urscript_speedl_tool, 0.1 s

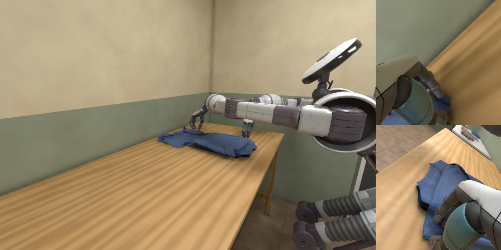R 441 398 1294, 0 100 0, -58 0 -81, 28, tips 22 34 153, 30 82 155, 6 82 155. L 77 403 1523, -11 98 -16, 82 0 -57, 28, tips 21 -34 153, 30 -82 155, 6 -82 155. Base. Camera 454, 0 24 97, 100 0 0

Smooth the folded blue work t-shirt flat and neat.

speedl(in_tool([0.000, 0.000, 0.000, 0.00, 0.00, 0.00]), a=5) # right
rq_move(195) # right
set_thumb([0.000, 0.000, 0.000]) # right
set_index([0.000, 0.000, 0.000]) # right
set_middle([0.000, 0.000, 0.000]) # right
speedl(in_tool([0.000, 0.000, 0.000, 0.00, 0.00, 0.00]), a=5) # left
rq_move(195) # left
set_thumb([0.000, 0.000, 0.000]) # left
set_index([0.000, 0.000, 0.000]) # left
set_middle([0.000, 0.000, 0.000]) # left
set_base([0.000, 0.000, 0.00])
